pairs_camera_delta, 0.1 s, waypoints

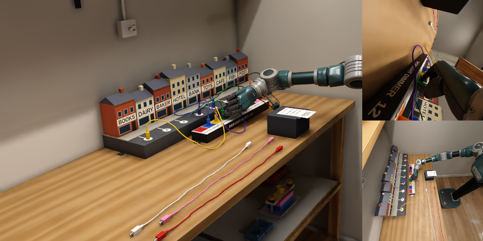R 167 -28 1594, -83 41 37, -24 34 -91, 0, tips 16 38 123, 16 58 125, 7 45 63, -10 43 56, -22 42 51. Base. Camera 550, -8 -94 -32

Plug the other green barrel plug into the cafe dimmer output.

position x=+0 y=+1 z=+1 rotation rx=+0.2 ry=+0.3 rz=-0.5 thumb thumb_x=+4 thumb_y=+29 thumb_z=-14 index index_x=+6 index_y=-32 index_z=-16 middle middle_x=+0 middle_y=+0 middle_z=+0 ring ring_x=+0 ring_y=+0 ring_z=+0 little little_x=+0 little_y=+0 little_z=+1 | base forward=+0 left=+0 turn_left=+0.0
